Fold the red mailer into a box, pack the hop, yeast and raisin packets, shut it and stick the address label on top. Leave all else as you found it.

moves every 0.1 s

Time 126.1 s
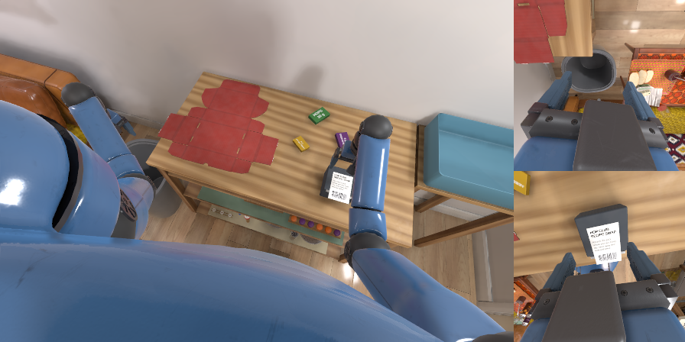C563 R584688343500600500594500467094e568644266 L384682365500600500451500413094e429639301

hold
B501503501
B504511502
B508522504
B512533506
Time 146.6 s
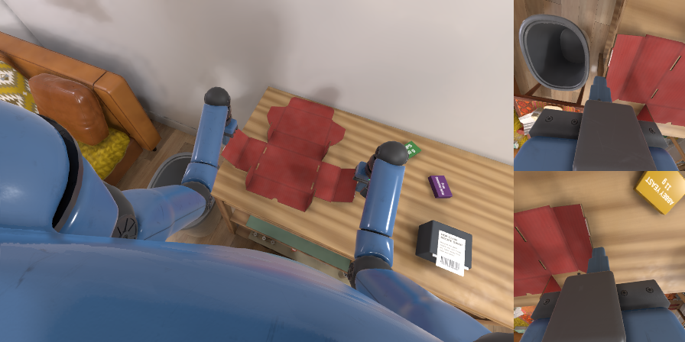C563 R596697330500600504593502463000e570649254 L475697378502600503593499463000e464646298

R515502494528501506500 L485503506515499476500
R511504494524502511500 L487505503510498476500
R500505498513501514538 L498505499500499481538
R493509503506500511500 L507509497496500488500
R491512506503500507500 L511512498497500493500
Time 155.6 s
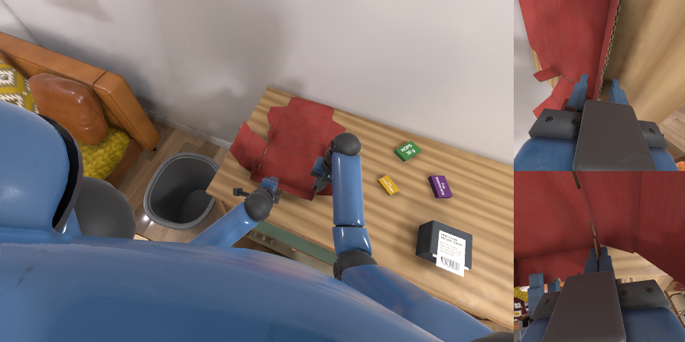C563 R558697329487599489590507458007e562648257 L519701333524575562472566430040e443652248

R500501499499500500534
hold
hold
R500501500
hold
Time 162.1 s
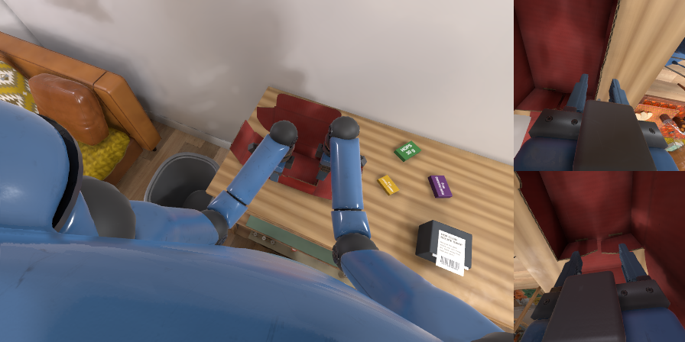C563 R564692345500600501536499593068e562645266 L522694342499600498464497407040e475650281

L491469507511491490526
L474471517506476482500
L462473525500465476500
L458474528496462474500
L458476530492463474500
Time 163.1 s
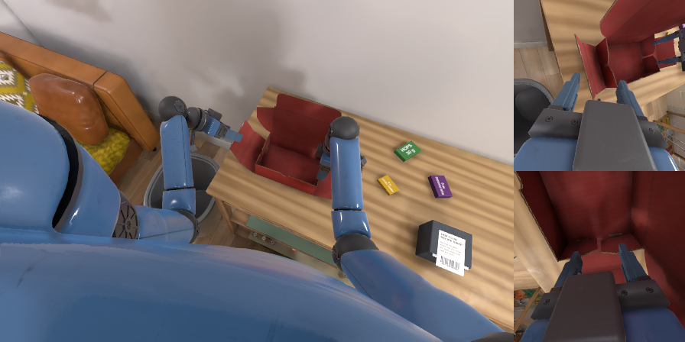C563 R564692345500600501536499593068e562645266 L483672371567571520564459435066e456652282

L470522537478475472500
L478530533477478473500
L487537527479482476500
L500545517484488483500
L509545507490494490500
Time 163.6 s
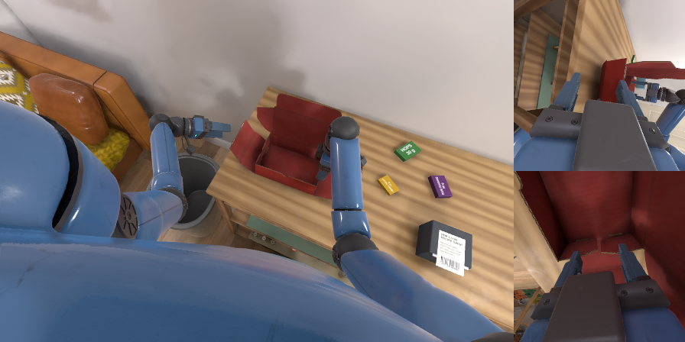C563 R564692345500600501536499593068e562645266 L476690384586545524550416479066e448647295

L509528501
L504509500500499500500
hold
L501501500500500501500
L501502501500501501497
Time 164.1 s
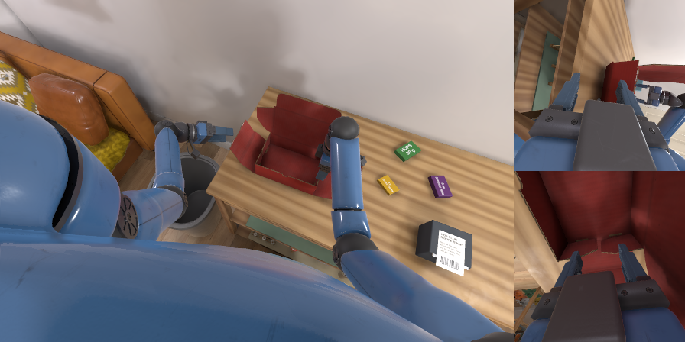C563 R564692346500600501536499593068e562644266 L477695384586544525549415480066e448646297

L501502504
L506502504500502500500
L521503496
L533502488499501500507
L534496486
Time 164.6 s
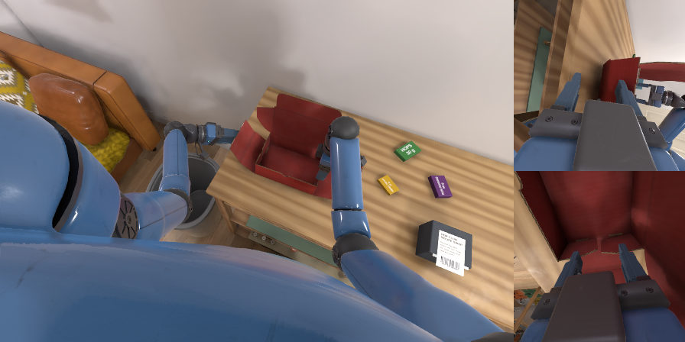C563 R564692345500600501536499593068e562645266 L487695382587545522549415480065e451647295

L532493487
L531500487
L530505488501500501500
L528500489502500503500
L526492490503500507496
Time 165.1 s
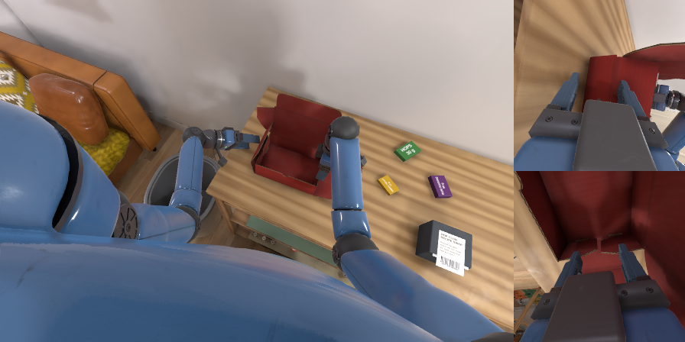C563 R564692345500600501536499593068e562644266 L503694375585548523552418478070e457651284

L525489490505500514500
L524489490508500519490
L524493491510501524500
L521500492511501526500
L514510495511500526500
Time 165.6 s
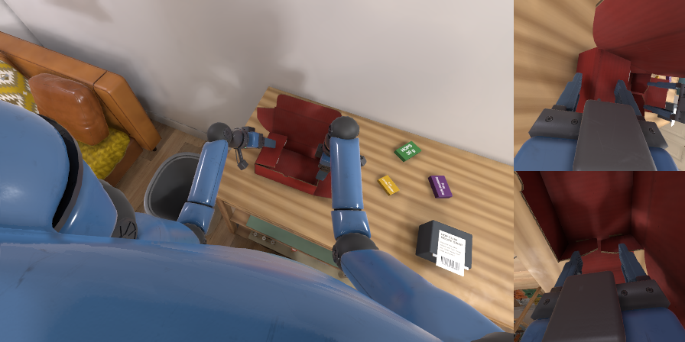C563 R564692346500600501536499593067e562644266 L515690370560573534580450466060e462653274

L507519498511500525500
L503524500510500523500
L501526501508500520492
L500523501506500517500
L500519501506500515483
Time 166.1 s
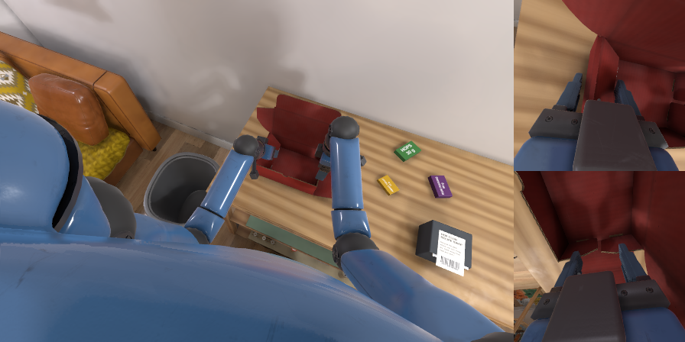C563 R564692345500600501536500593068e562644266 L516701370530583546592489461052e464653271

L499512501505500511500
L498507502503500507460
L498504502501500504460
L500504501501501502490
L498502502501500503490
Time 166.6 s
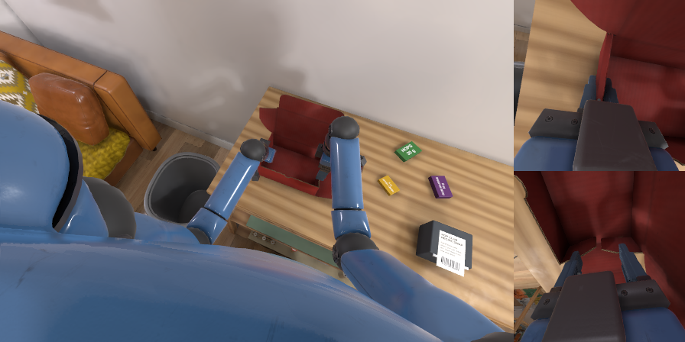C563 R564692345500600500536500593068e563644266 L515703371521584550592500461014e465653271

L497501502501500504493
L496499503501500504480
L497499503501500503500
L498502502
L498504502
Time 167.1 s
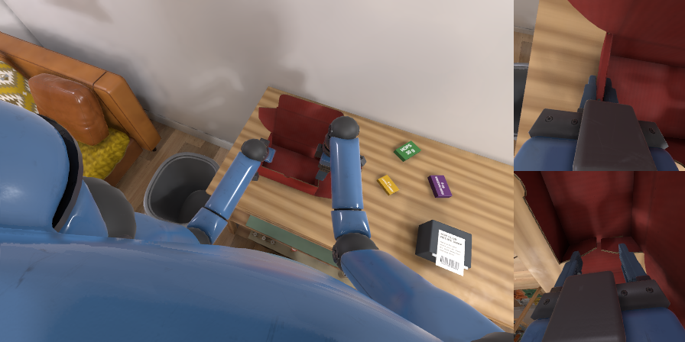C563 R564692345500600501536499593067e562644266 L513703371518584551592504461014e465653271

hold
hold
L498502502
hold
hold
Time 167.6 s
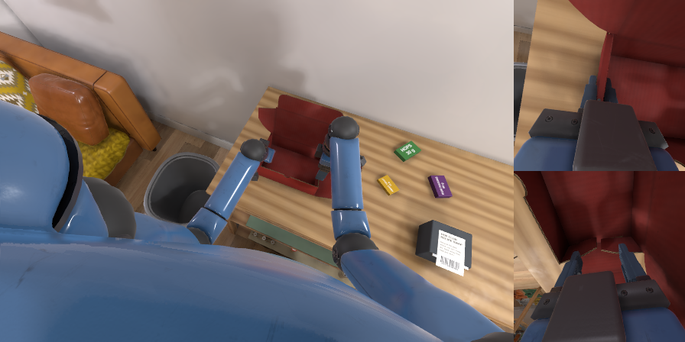C563 R564692345500600501536499593067e562644266 L513704371519584551592503461013e464653271

hold
hold
hold
hold
R500500499
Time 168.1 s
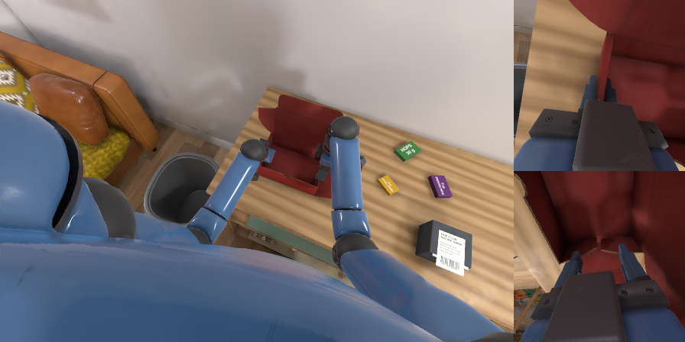C563 R564691345500600501536500593067e562644266 L513704371519584551592503461013e464653271

R501490498500502501479
R508478497507515505500
R517469494513528510500
R525470489514534514500
R530475488513535517500
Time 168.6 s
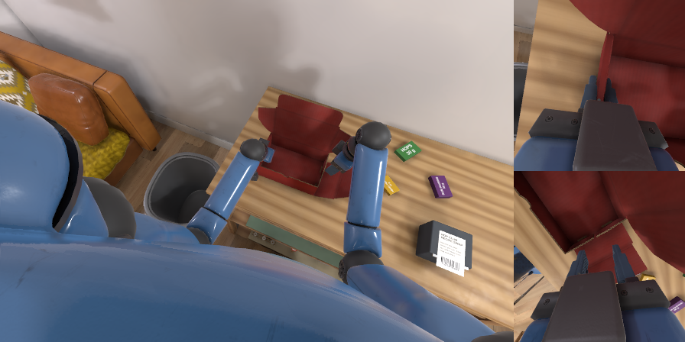C563 R572678341487597520571494570046e565648257 L513703371519584551592503461013e464653271

R533481488512534519500
R535485487511533521500
R536488487510532523500
R537492487508531525500
R537501488507529527500
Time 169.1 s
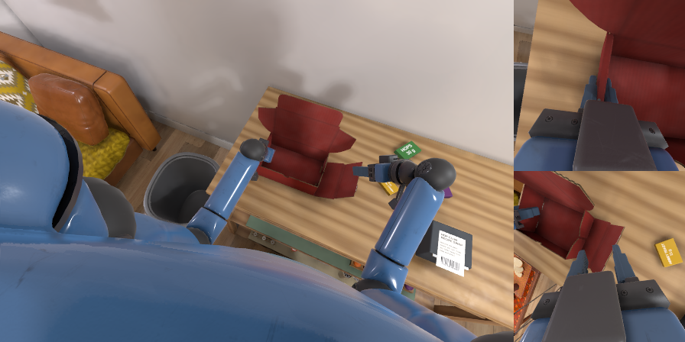C563 R591672334470581551595524518046e570652242 L513703371519584551592503461013e464653271

R535512490506527528500
R532522493505525530500
R528528495505524532500
R522533496504522533500
R515536498503519532500
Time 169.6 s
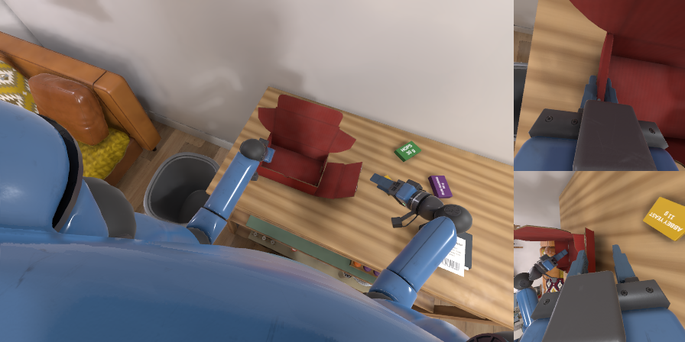C563 R606686331457553573564575483046e571653235 L513704371519584551592503461013e464653270

R504537502502512523500
R494535504501506512500
R493521504500502504500
R497507501
hold
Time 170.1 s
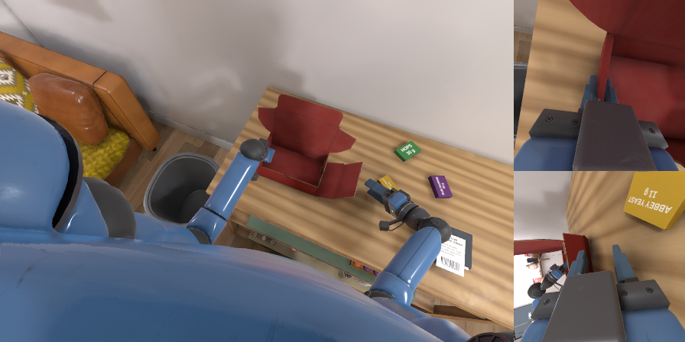C563 R605697332455544578549585480046e573653235 L513704371519584551592503461013e464653270

hold
hold
hold
R500499500
hold
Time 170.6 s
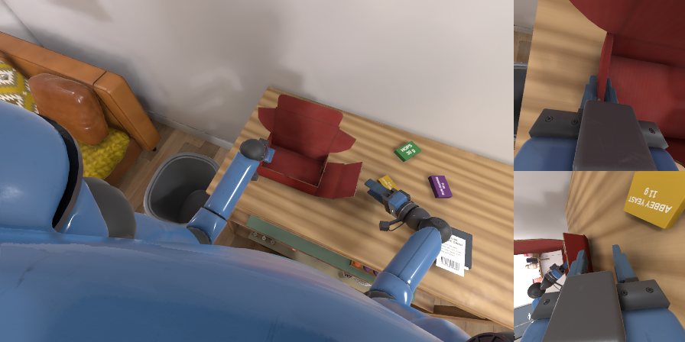C563 R605697332455544578549585479046e572653235 L513704371519584551592503461013e464653270

hold
hold
R499500504500499500500
R494500508500498500500
R480502513
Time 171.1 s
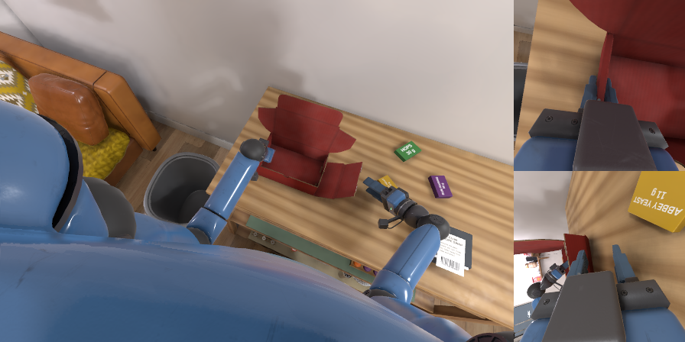C563 R603697334454544577549585480046e573653236 L513704371519584551592503461013e464653271

R466503515500500501518
R470497512
R480490508500500500524
R482489507
R477492509
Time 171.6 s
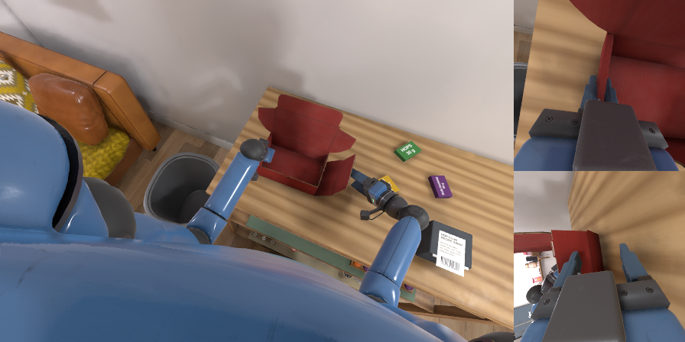C563 R589694340454545577549585480070e567653233 L513704371519584551592503461013e464653271

R472499511
R470504512
R471500511499500497500
R474492511497500493497
R475488510495499487500
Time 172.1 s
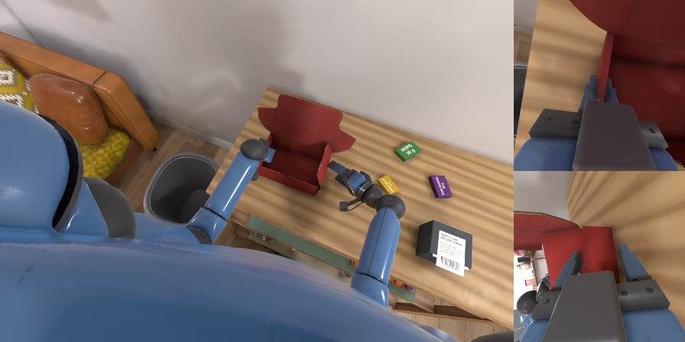C563 R575693345457548576553582478070e564654231 L513704371519584551592503461013e464653271

R476488510493499482490
R477492509490500477500
R478498509489500474500
R485507507489500473500
R493516504489500474500
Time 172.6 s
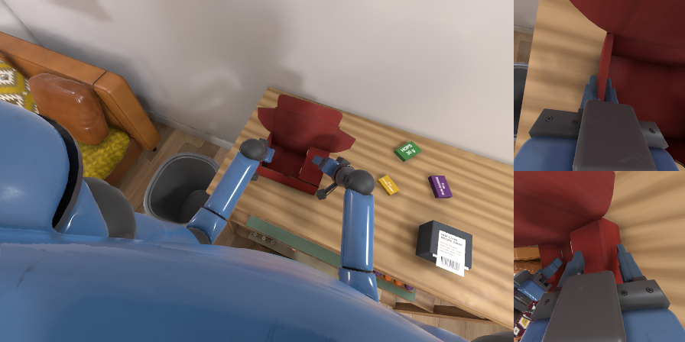C563 R563691350487576564584543466060e562654233 L513704371519584551592503461013e464653271

R498523501490499477500
R499526500492499480493
R500523500493500483500
R501519500493500485483
R502513500495500488500
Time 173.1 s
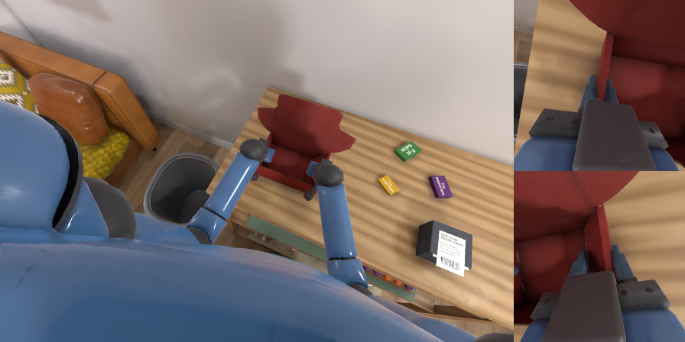C563 R563702350514584553593508463044e560653239 L513704371519584551592503461013e464653271

R502507500497500492460
R503504499498500495490
R501502499499500498490
R500501500499500498491
R505500499498500496490
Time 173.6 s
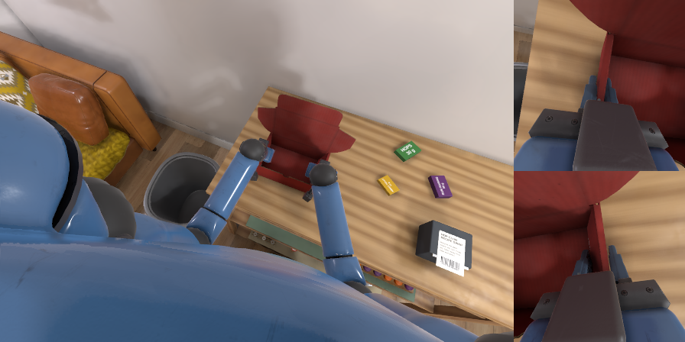C563 R565703349522584550593498463033e559653240 L513704371519584551592503461013e464653270

R506498499498500497467
R504497499499500498500
R500498501
R499501501
hold
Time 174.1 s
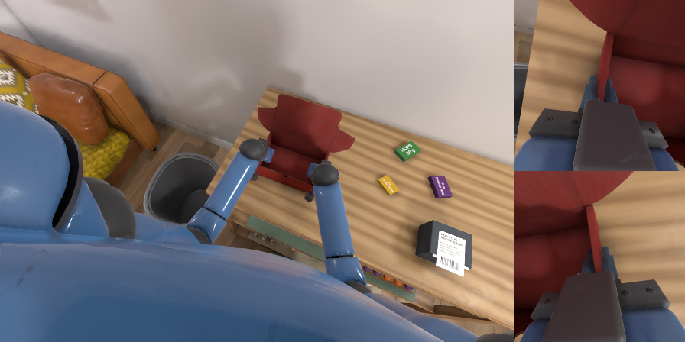C563 R566704349522584549593497463013e559653240 L513704371519584551592503461013e464653271

R499501500
hold
hold
hold
hold
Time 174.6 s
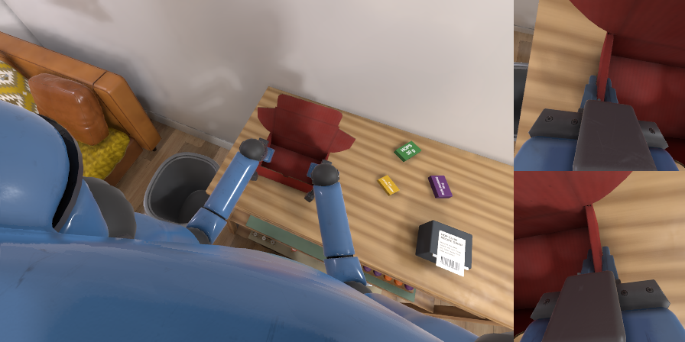C563 R566704349522584549593498463013e559653240 L513704371519584551592503461013e464653271

R500505500500500498507 L500505500501499502507
R501509500500500499500 L500509499501498501500
R501513500 L500514499
R501518500 L500518499
R501523500 L499523499
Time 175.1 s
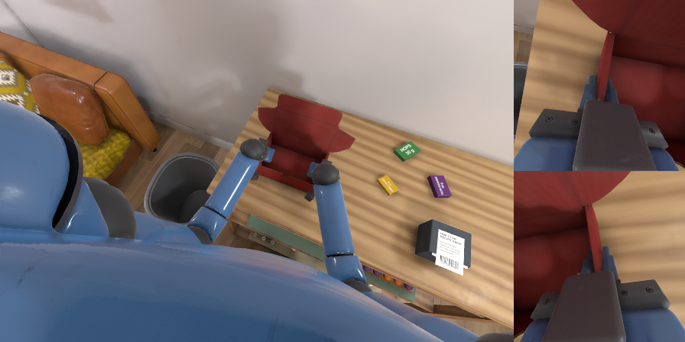C563 R567704351521584550593499462013e560653243 L513704373519584551592502462014e465653273

R501527500 L500526499500499502507
R501525500499499498507 L500525499500499502500
L500522500501499500507
L500522500
hold
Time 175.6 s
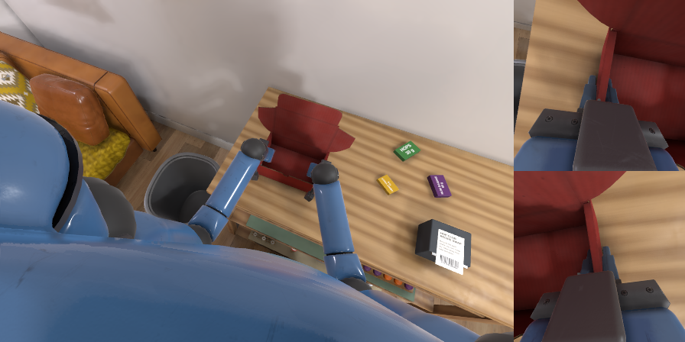C563 R567705351521585548593498462014e560653245 L513706373518585549592502462014e466653275

hold
hold
R502510501 L500510501
R502501501 L501501501
R504499500 L502499500504499500500
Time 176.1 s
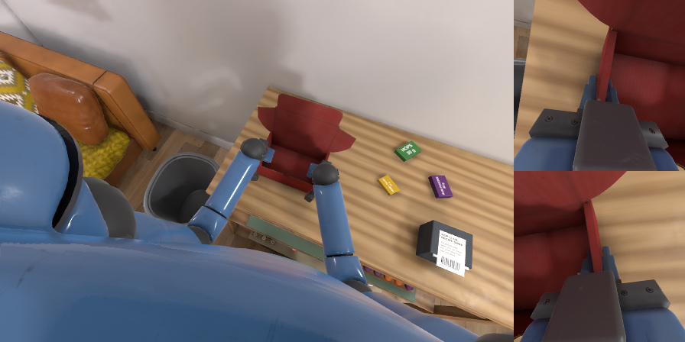C563 R566705348522585548593497463014e559653240 L513705370518585549593502462014e465653271

R506499499 L506499499
R514500494 L514500495
R523501491 L523501491
R531502488 L531502488
R536502486 L536502486
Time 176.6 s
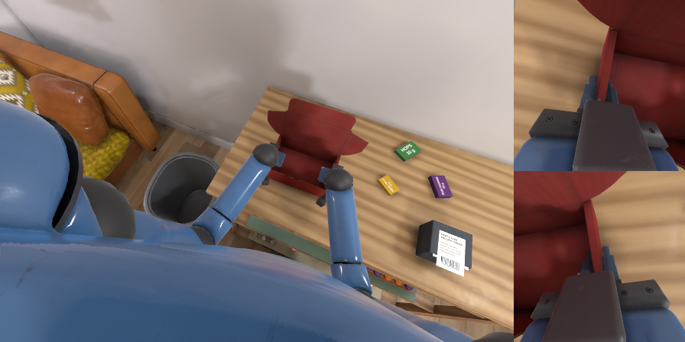C563 R577704344522585549593498463014e561653237 L524705366518585550593503463014e466653271

R538502485 L538502486
R538502485 L538502486
R535502486 L535502486
R532502488 L531502488
R525502491 L525502490
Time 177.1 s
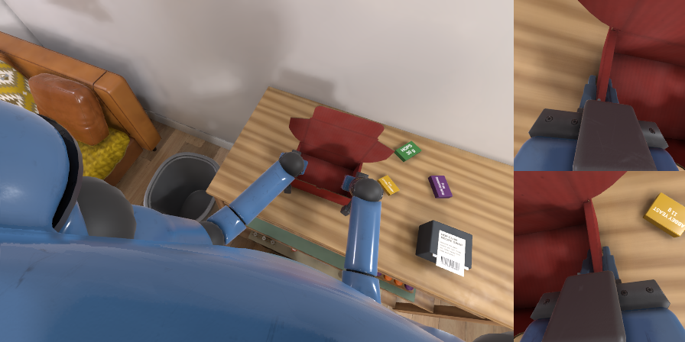C563 R596704337522584549593498463014e562654232 L542705359518584551593503463014e473652274

R518502493 L518503493
R510502496 L510503496
hold
hold
hold
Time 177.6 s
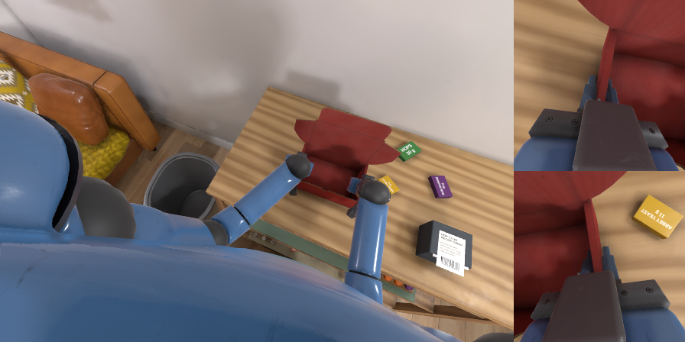C563 R599704336522585549593497463014e563654231 L545705358518585550593503463014e475651275

R501501500501501499520 L501501502501501500520
R501499499501502499500 L502499503
R501494499 L501494502502501501500
R500487500 L500487501
R500476500 L500476500
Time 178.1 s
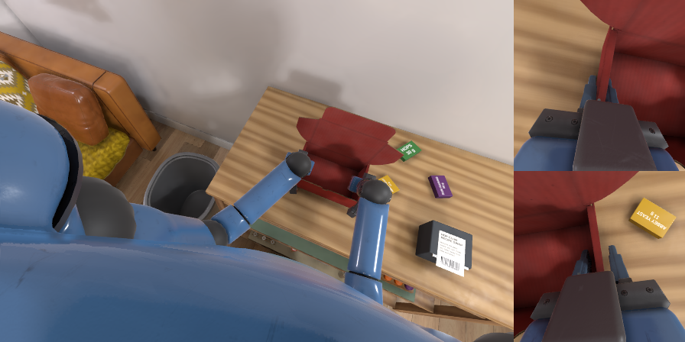C563 R599700335523584549592497461034e562654230 L545701358518584551592504461015e475651275

R503467499501500500540 L500465501
R518465490504499503540 L498454501500502499500
R535468481507499505532 L495448500500504499500
R544470480508499506500 L486448500500505499500
R547470487507500505500 L476451501500505499500
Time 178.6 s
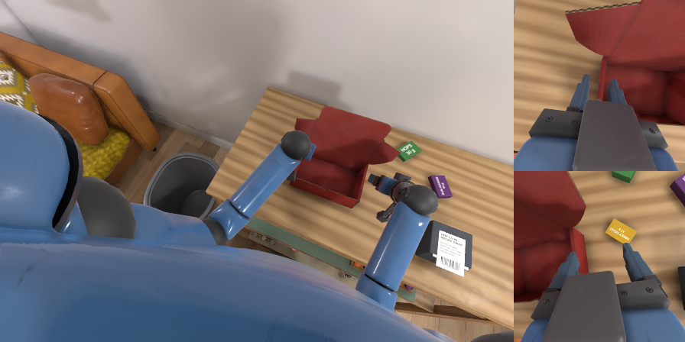C563 R614682328516580558593508463080e562654229 L541674358523584550590502456034e474651276

R548473502505501505500 L464458502500505499500
R547478516503502505500 L457464503501505499500
R544483530500503504500 L454468504501505499500
R539488540497505503500 L454468503500505499500
R535491545494506502500 L453468502500505499500
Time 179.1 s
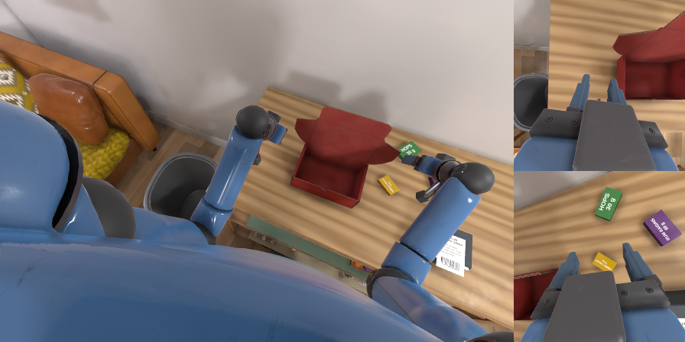C563 R638673342513581557589516458080e579649247 L517654359530583548585501447034e468652275

R531493547492508501500 L456470502500505499500
R529494550490509500500 L473481502
R526495550489510499500 L490494501
R521497542489509499500
R516498533491507499500
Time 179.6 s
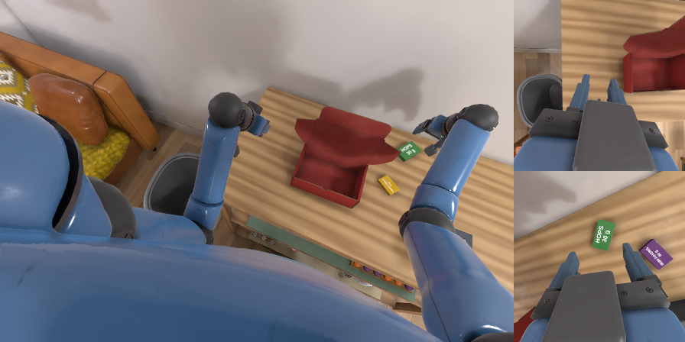C563 R652670365520589540582507443080e595630276 L508648359532582547583500444034e466652277

R513498528492507498500
R510497523493506498500
R504498512
R500500503 L500500500
hold
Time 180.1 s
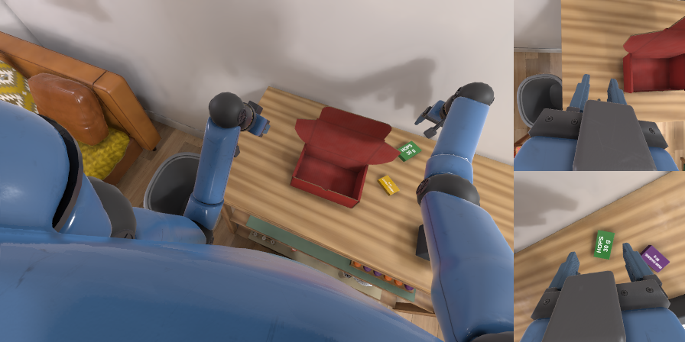C563 R656669374524592530578500437080e600614289 L508648360532582547583500444034e466652277

L500499500501500500500
L500500500
hold
hold
hold
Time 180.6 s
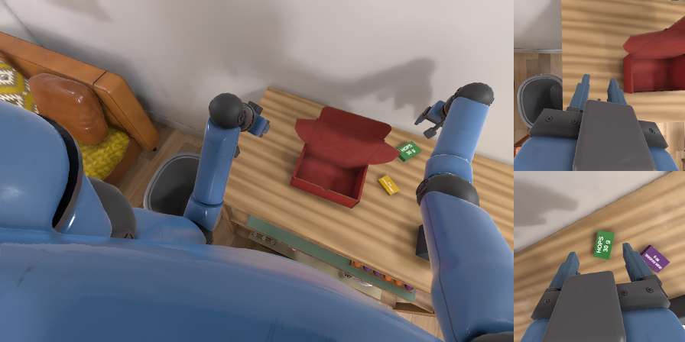C563 R656669374524592530578500437080e600614289 L508648360532582548583500444034e466652276

R500503500 L500503499
R500509500e500509500 L500509499e500509500
R500516500e499519500 L500516500e501518502
R500523500e499523500 L500522501e500522501
R500527500e500521500 L500527501e498522497
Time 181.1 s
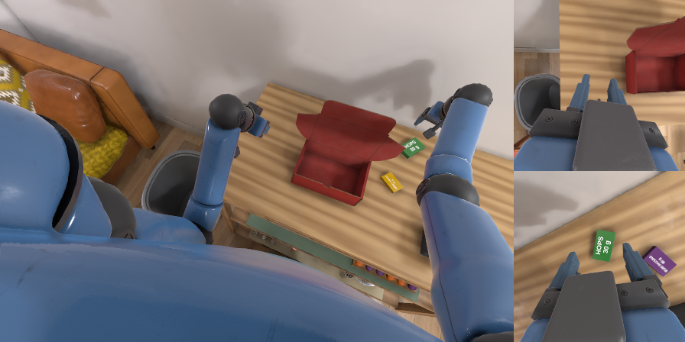C563 R656671374524592530578500437080e600613289 L508649360532582548583500444034e465651276

R500524500e500521500 L500525500e499521497
R500521500e500521500 L500521499e500521500
R500519500e500521500 L500519499e500521501
R500520500e499521500 L500520500e500521501
R500521500e499522500 L500521500e500521501
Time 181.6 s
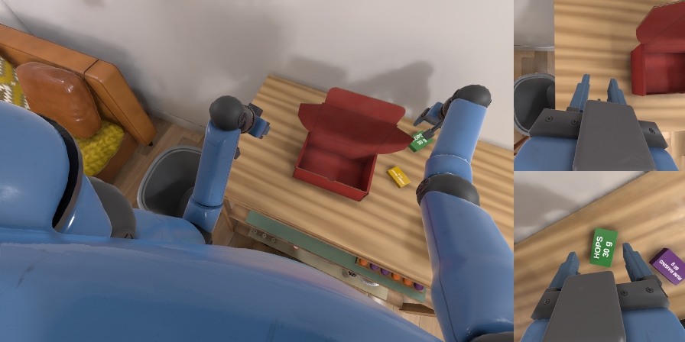C563 R656671375524592530578500437080e600613289 L508650360532582548583500444034e465651275

R500519500e499522500 L500519500e501521502
R500513500e499521500 L500513500e502519505
R500505500 L500505500
R499501499
L499500499
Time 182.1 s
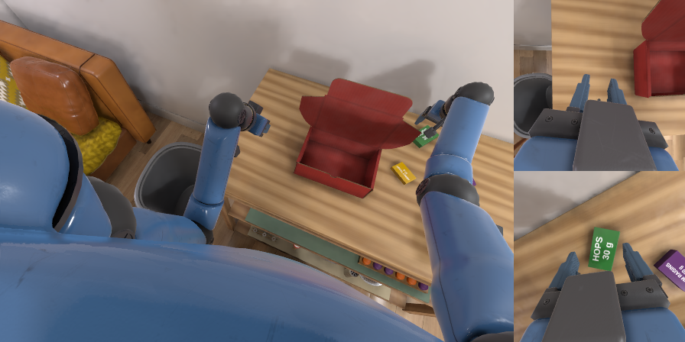C563 R656669374524592530578500437080e600614289 L508648360532582548583500444034e466652277

hold
R500500500
R501502500500500500497
R503512500
R506525499500501499500
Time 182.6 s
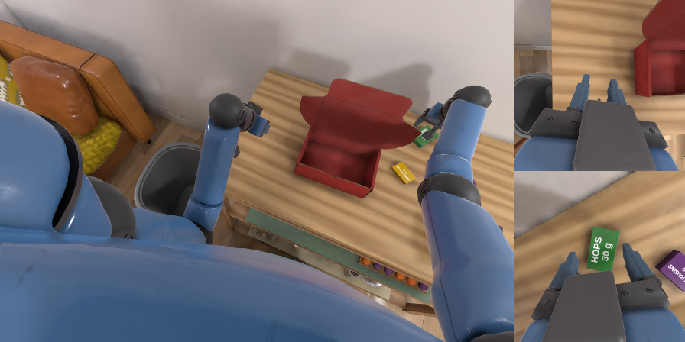C563 R657673374524592530577500437080e600614289 L508648360532582548583500444034e466652276

R505527499
R502523500500500500497
R500513501
R499504500501500500497
hold
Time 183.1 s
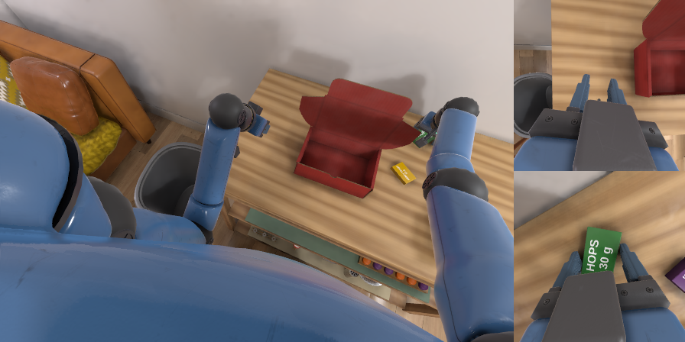C563 R658682374525592530577500436071e602611290 L508648360532582548583500444034e465652276

R500499499500500500497
hold
R500500500500500500497
hold
R500500500500500500497
